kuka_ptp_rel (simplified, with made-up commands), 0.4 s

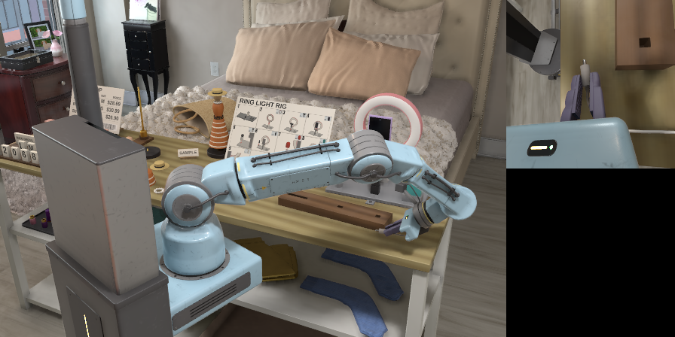R joints 43 74 23 59 -28 114 -2, 559 -219 40, -32 74 -59, 91 41 1, 12. Torso joints 481. Base. Camera -589 -909 827, 62 66 -42, 72 -69 -2

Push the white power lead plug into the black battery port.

PTP_REL {A1 -4.60, A2 -8.29, A3 0.91, A4 3.28, A5 1.40, A6 -16.40, A7 1.80}
GRIP(0.0)
